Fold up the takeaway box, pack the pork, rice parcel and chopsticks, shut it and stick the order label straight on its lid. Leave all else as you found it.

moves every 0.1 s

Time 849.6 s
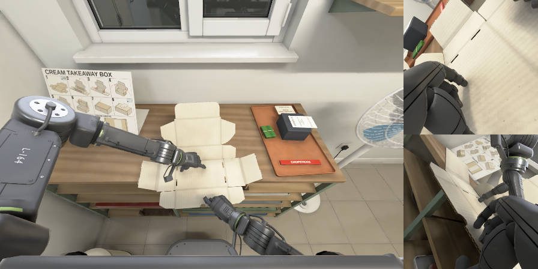C551 R509661289470591530435458563027t514512590i513567591m505537562r492534555l482533550e596613220 L491656327498599514401500485061t511511602i512410603m505464562r492467555l482467550e417562306 E500552

Lt506497501
Li503502501
L498509500500500500500t505496501i502504501
Lt505495501i502505502
Li502507503
R500500501 Lt505496501i502509503
R500500502 Li502511503
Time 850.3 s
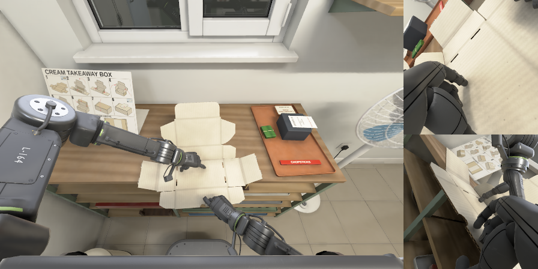C551 R509661289470591530435458563027t514512590i513567591m505537562r492534555l482533550e596613220 L491656327497599514401500485061t512511602i513410603m505464562r492467555l482467550e417561307 E500552

Li502511503
Li502512503
Li502513503
Li502514504
Lt505495501
hold
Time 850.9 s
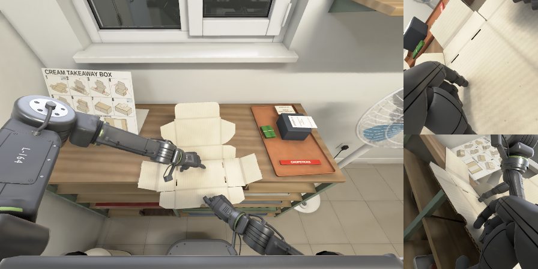C551 R509661289470591530435458563027t514512590i513567591m505537562r492534555l482533550e596613220 L491656327498599514401500485061t513512602i513411604m505464562r492467555l482467550e417562306 E500552

Li502513503
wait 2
R499499511
R499498520
R499490525499500499500
R499481523497500498500
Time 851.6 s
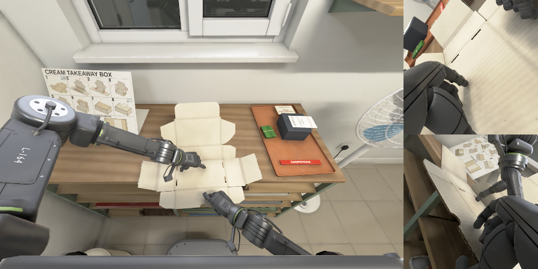C551 R509660294470591530435458563027t514512590i513567591m505537562r492534555l482533550e596614224 L491656327498599514401500485062t513512602i513411604m505464562r492467555l482467550e417562306 E500552

R500471520495500495500
R501466520492500492500t501500500e510495542
R502466525491500490500e507495550
R503469531490500489500t498502499e503496555
R503477537489499489500
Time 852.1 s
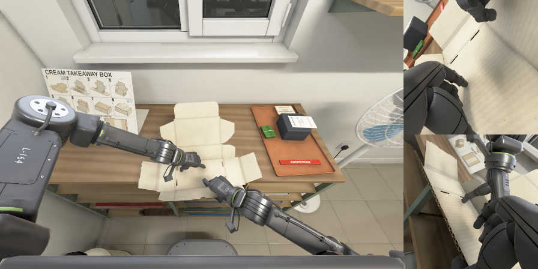C551 R510649303479596521432470567029t517510591i513567591m505537562r492534555l482533550e599613240 L491656327498599514401500485061t513512602i512412604m505464562r492467555l482467550e417562306 E500552

R502485541489499488500t496503499
R502495542489499488500t495503499
R501503540489499488500
R500509536489500489500t494502499 Li504513504
R499511528491500491500t494502499
